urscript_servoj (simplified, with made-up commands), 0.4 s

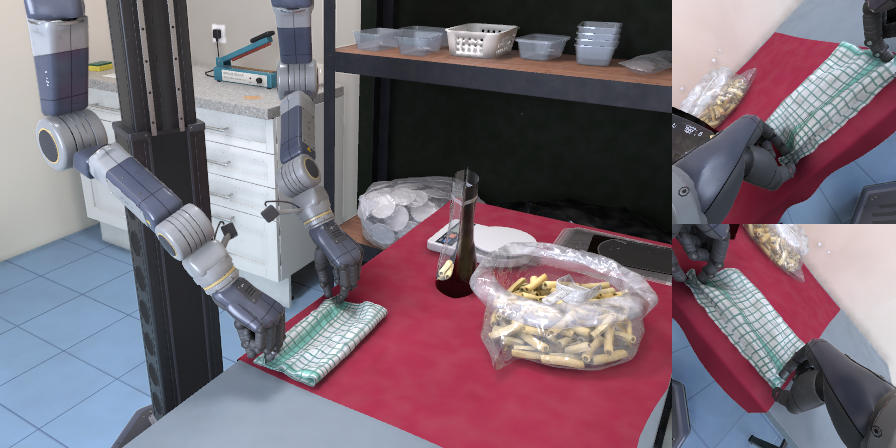R joints 17 -5 -33 73 19 -37 -38, 383 -44 19, -2 -2 -100, 76 65 -2, 6, tips 15 31 124, 15 62 125, 6 44 73, -10 40 65, -21 39 59. L joints -36 -26 3 87 -38 -41 71, 297 163 19, -3 -1 -100, -97 -23 3, 6, tips 15 -32 124, 16 -61 125, 6 -43 74, -10 -40 66, -22 -39 58. Torso joints 749. Camera 1151 -440 624, -75 53 -40, 58 82 1
right: servoj([0.2963, -0.0919, -0.5713, 1.2663, 0.3403, -0.6447, -0.6643])
right: rq_move(238)
right: set_thumb([0.015, 0.031, 0.124])
right: set_index([0.015, 0.062, 0.125])
right: set_middle([0.006, 0.044, 0.073])
right: set_ring([-0.010, 0.040, 0.065])
right: set_little([-0.021, 0.039, 0.059])
left: servoj([-0.6248, -0.4563, 0.0561, 1.5138, -0.6546, -0.7159, 1.2409])
left: rq_move(240)
left: set_thumb([0.015, -0.032, 0.124])
left: set_index([0.016, -0.061, 0.125])
left: set_middle([0.006, -0.043, 0.074])
left: set_ring([-0.010, -0.040, 0.066])
left: set_little([-0.022, -0.039, 0.058])
set_torso([0.749])

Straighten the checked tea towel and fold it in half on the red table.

right: servoj([0.3453, -0.1534, -0.5584, 1.3741, 0.3456, -0.7021, -0.7258])
right: rq_move(211)
right: set_thumb([0.015, 0.024, 0.124])
right: set_index([0.015, 0.069, 0.125])
right: set_middle([0.006, 0.044, 0.074])
right: set_ring([-0.010, 0.040, 0.066])
left: servoj([-0.6142, -0.5087, 0.0253, 1.6052, -0.6850, -0.7497, 1.2566])
left: rq_move(211)
left: set_thumb([0.015, -0.025, 0.124])
left: set_index([0.015, -0.069, 0.125])
left: set_ring([-0.010, -0.041, 0.065])
left: set_little([-0.021, -0.039, 0.059])
